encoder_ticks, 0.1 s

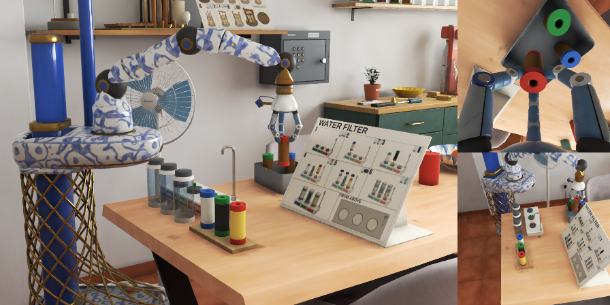R joints 18 57 19 55 -17 70 -40, 667 -106 175, 0 -1 -100, 79 61 0, 32, tips 0 -25 146, 20 12 146, -21 12 146. Torso joints 546. Base. Camera 539 -2020 519, -3 98 -20, 100 3 0
2253,2695,2259,2670,1854,2850,1596,32,0,-25,146,20,12,146,-21,12,146,546,0,0,2048

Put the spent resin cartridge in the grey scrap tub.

2254,2706,2258,2674,1854,2835,1595,17,0,-5,138,-2,-3,133,2,-1,133,546,0,0,2048
